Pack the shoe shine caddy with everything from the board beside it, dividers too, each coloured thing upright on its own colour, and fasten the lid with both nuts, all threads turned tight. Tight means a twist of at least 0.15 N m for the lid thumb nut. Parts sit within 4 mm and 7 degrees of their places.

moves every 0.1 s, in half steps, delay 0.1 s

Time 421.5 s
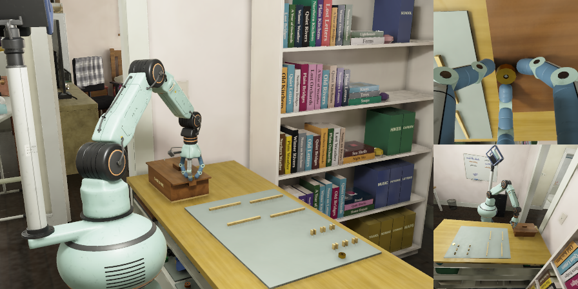C516 R470665707500600501490499599031t500477647i521512647m480512647e436548648

R500500500500390500500
R500500500500390500500
R500500500500390500500
R500500500500390500500
R500500500500390500500
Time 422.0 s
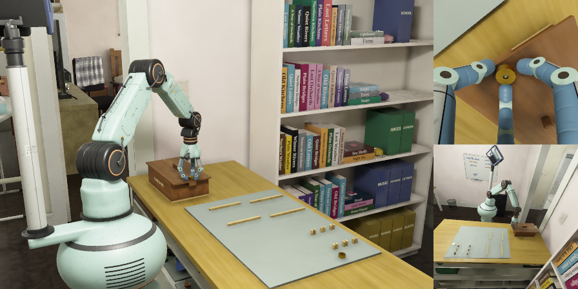C516 R470665707500600501406500533031t500477647i521512647m480512647e436548648

R500500500500392500500
R500500500499390498500t500501499i499499499m502499499
R500500500499390498500t500505498i494497497m506496497
R500500500500400500500t500501500i499500500m501499500
R500500500500436500500t500503500i496498499m504498499
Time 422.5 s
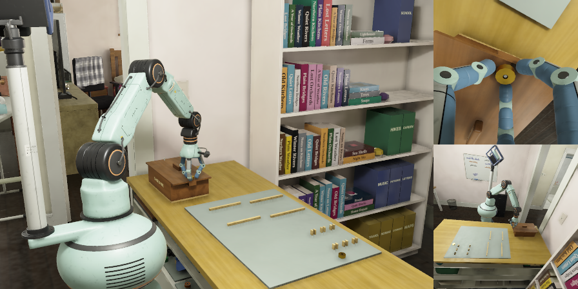C516 R470665707500600500416501446025t500479646i518510645m483510646e436548648

Rt500505498i494496497m507496497
Rt500500501i501500501m499501501
Rt500498501m497502501
Rt500497501i503502502
Rt500502499i498499499m503498499
R500500500500506500500t500506498i493496497m509495497
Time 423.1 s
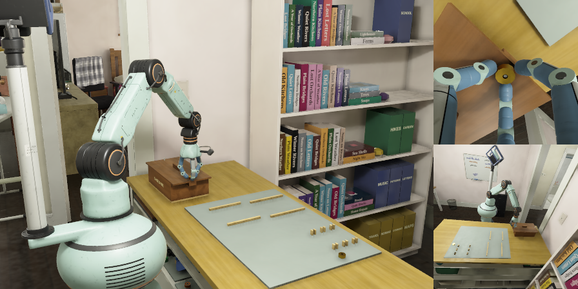C516 R470665707501600500427501431024t500480646i517510646m483510646e436548648

R500500500500528500500t500505500i496498500m504498500
R500500500500566500500t500499501i501501501m499501501
R500500500500596500500t500501499i497499499m503498498
R500502500500606500500t500505497i492496496m507495496
R500502500500608500500t500508496i490494494m510493494
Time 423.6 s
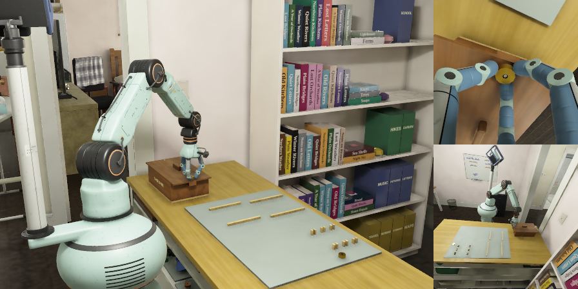C516 R470665707501600500401501488020t500481646i515509646m485510646e436548648

R500500500500610500500t500507497i492495496m509493495
R502498499500610500500
R502498499500608500500i492497497
R502500499500610500500m507491496
R500500500500610500500i491498496m505490496
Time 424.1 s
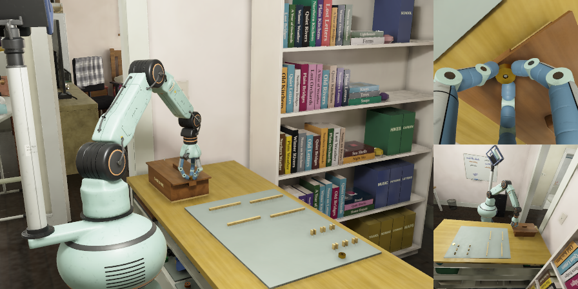C516 R471665707501600500447500585019t500482646i517506646m488513645e436548648

R499498498501608502500
R500500500500472500500i488501495m503487496
Ri489504497m503486496
hold
hold
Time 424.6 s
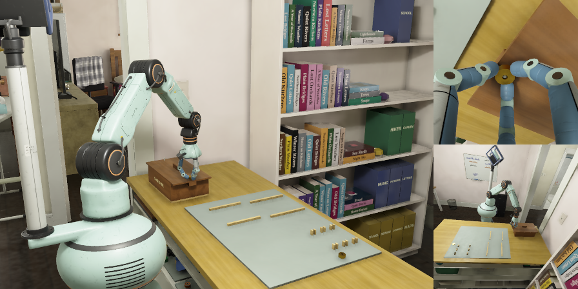C516 R470665707500600500445500584019t500482646i514507645m485511646e436548648

hold
Rt500509496i489500495m510487493
R503500501500502500500t500515493i481495490m518482487
R503500501500508500500t500519490i477493486m522480483
R503500503500514500500
R503500503500516500500m523480482
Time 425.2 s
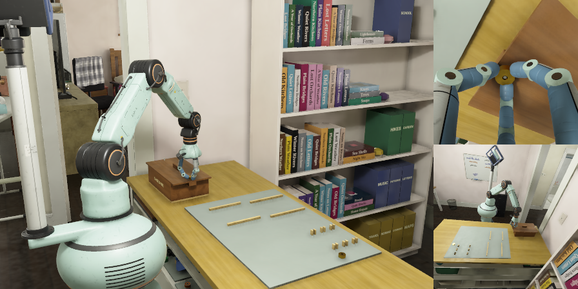C516 R470665707500600500450500586017t500483645i513506644m485510646e436548648

R505500502502516499500i478494487
R505498502502516499500
R503498503500516500500
R503498503500518500500i476496487m521478483
R503498501500518500500
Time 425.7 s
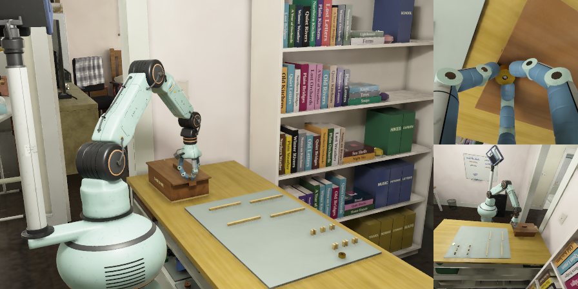C516 R470665707500600500465500594017t500483645i515505644m487511645e436548648

R503498501500518500500
R503500501500516500500i475498487m519477483
R503498501502512499500
R503498501502510499500
R503498501500508500500i475500487m519475482
